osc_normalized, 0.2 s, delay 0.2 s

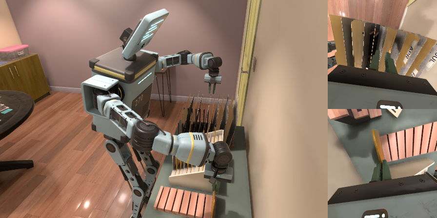R 589 -322 902, -5 0 -100, -99 -10 5, 4. L 437 373 1043, -4 0 -100, 100 9 -4, 17. Base. Camera 647 -995 1686, -34 80 -49, 93 36 -5

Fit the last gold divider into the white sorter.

[-0.028, -0.016, 0.280, 0.004, -0.032, 0.000, 1.00, 0.000, 0.000, 0.000, 0.000, 0.000, 0.000, 0.70, 0.000, 0.000, 0.000]
